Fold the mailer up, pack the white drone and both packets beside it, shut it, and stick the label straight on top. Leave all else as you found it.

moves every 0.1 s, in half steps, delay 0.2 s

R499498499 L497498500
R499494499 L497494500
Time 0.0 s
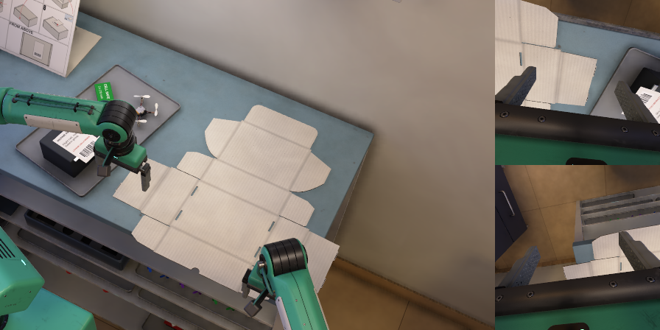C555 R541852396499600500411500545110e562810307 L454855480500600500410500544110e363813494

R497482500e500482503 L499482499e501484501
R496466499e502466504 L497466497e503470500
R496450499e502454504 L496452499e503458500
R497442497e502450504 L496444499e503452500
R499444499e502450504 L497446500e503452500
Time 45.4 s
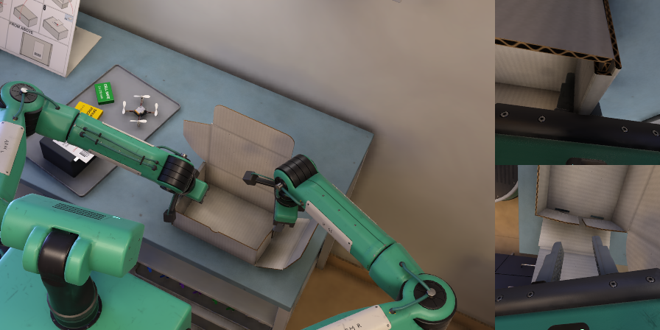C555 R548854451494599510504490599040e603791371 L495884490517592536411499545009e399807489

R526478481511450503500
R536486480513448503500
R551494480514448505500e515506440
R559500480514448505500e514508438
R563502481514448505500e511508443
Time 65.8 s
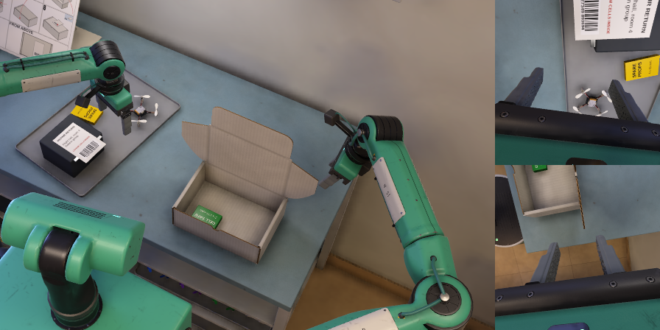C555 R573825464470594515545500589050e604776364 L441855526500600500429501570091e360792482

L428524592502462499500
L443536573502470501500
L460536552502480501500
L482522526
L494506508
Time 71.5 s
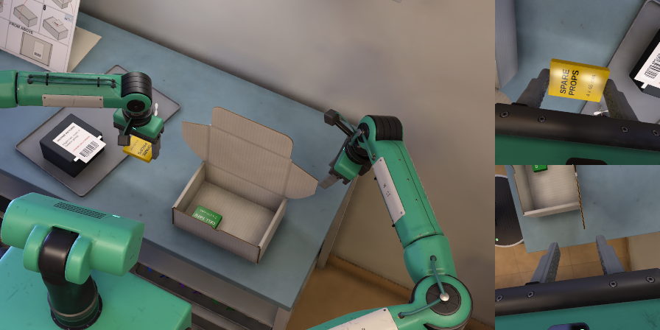C555 R573825464470594515545500589050e604776364 L465855499500600501409500542073e373793487

L622510454499502498500
L624512468
L615524479
L598540486
L564570493e573538486
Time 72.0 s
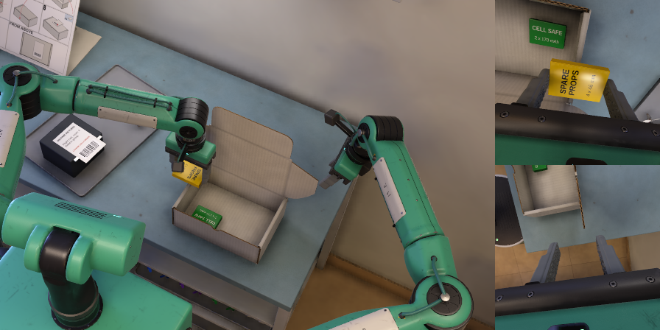C555 R573825464470594515545500589050e604776364 L496858486500600500410500544073e404794490

L531594498e542546488
L506604500
L496596501
L496566501
L496534501500502500510
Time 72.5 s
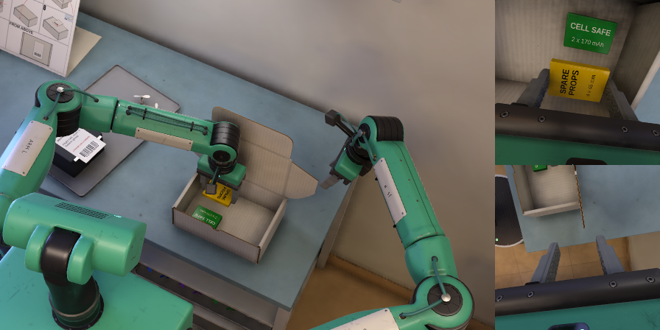C555 R573825464470594515545500589050e604776364 L512874484500600500410500544073e421804487

L498510501
hold
hold
hold
hold
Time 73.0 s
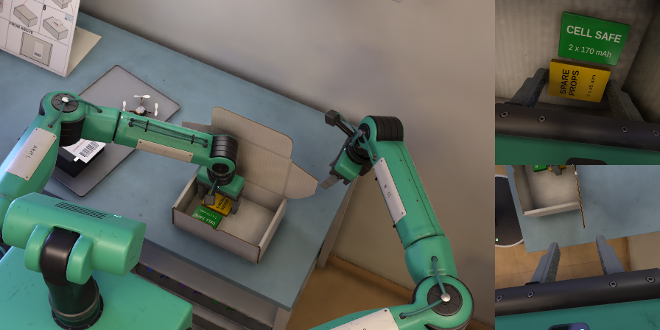C555 R573825464470594515545500589050e604776364 L512887484500600500410500544083e422810486

hold
hold
L496498499
L494498500
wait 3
L498470501
L498436501e500464506
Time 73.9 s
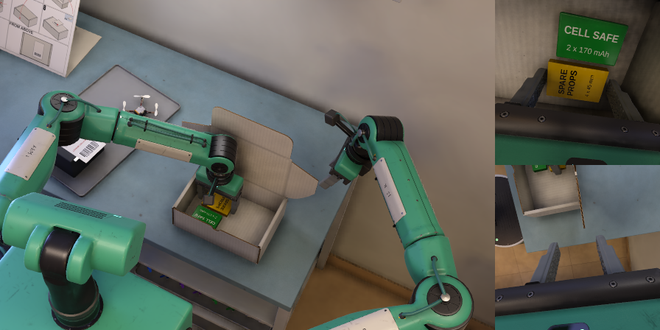C555 R573825464470594515545500589050e604776364 L511887484500600500410500544083e421810486

L492404500
L481390499500500500463
L459398501500502500500
L433420504500506500500
Re498502509 L403446510500508500500e409468510
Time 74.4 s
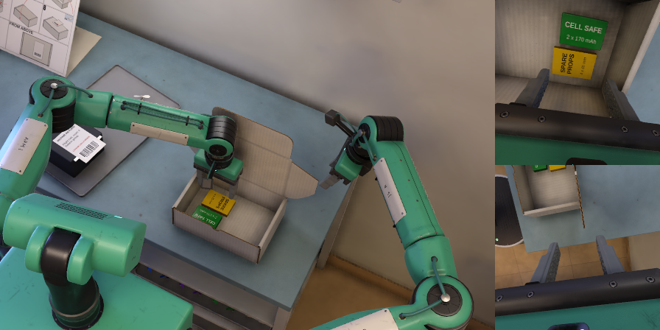C555 R573825464470594515545500589050e604776364 L509867484500600501411500545065e418800488

L384462517500510500500e392474507
L377476527498512501500e384484500
L381484541498512501500e384492492
L388490560501512502500e395496487
L396492574501514502500e408498483
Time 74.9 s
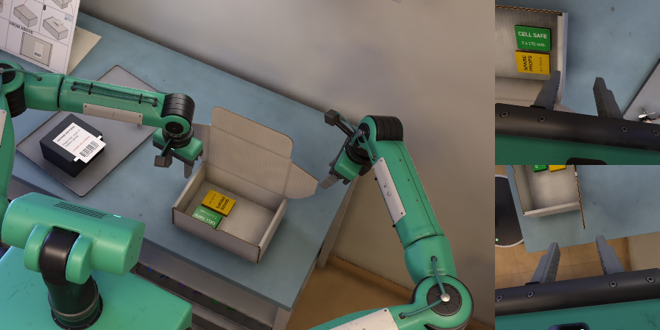C555 R573825464470594515545500589050e604776364 L483855489501600500415500552046e393792490

L414496588501514502500e432502485
L434500599500512500500e459500488
L462504612500512500500
L481508621500512500500
L497510625501512502500
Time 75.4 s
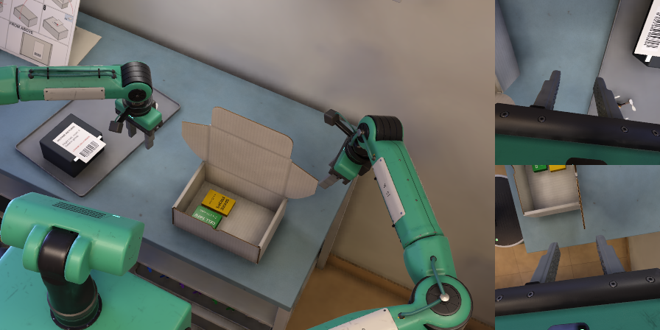C555 R573825464470594515545500589050e604776364 L460855511500600500421500562046e371791487

L500514629502512501500
L497520625502512499500e570512514
L490528617502510499500
L486534593502508499500
L484536564
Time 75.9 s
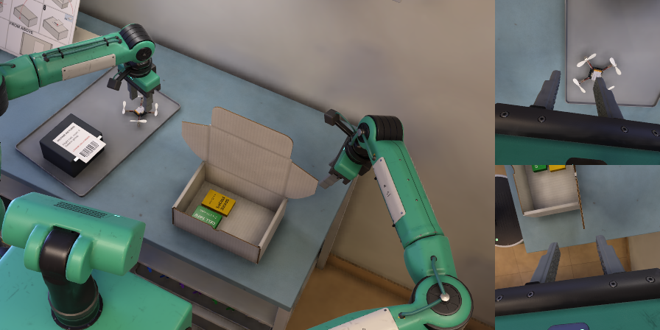C555 R573825464470594515545500589050e604776364 L458859544500600499429501570046e382794489

L491522534
hold
hold
hold
hold
